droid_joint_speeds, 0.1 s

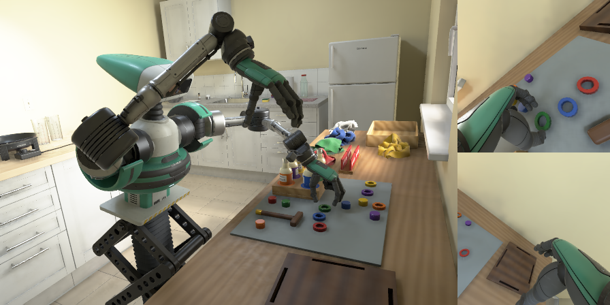R joints 123 38 -69 90 -101 102 -131, 534 -141 380, -1 0 -100, 100 0 -1, 96, tips 15 -12 123, 21 106 124, 4 106 125, -13 107 122, -28 104 102. L joints 96 57 -92 108 55 -63 59, 578 202 43, 0 -1 -100, -100 -1 0, 46, tips 15 -16 124, 23 -77 125, 6 -77 125, -10 -40 66, -21 -39 59. Torso joints 204. Base. Camera 789 -793 509, -48 84 -27, 88 47 -8

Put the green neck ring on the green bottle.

[0.00, 0.00, 0.00, 0.00, 0.00, 0.00, 0.00, 0.00, 0.000, 0.000, 0.000, 0.000, 0.000, 0.000, 0.000, 0.000, 0.000, 0.000, 0.000, 0.000, 0.000, 0.000, 0.000, -0.05, -0.01, -0.02, -0.02, -0.05, 0.05, 0.03, 0.52, 0.000, 0.000, 0.000, 0.000, 0.000, 0.000, 0.000, 0.000, 0.000, 0.000, 0.000, 0.000, 0.000, 0.000, 0.000, 0.000, 0.000, 0.000, 0.00]
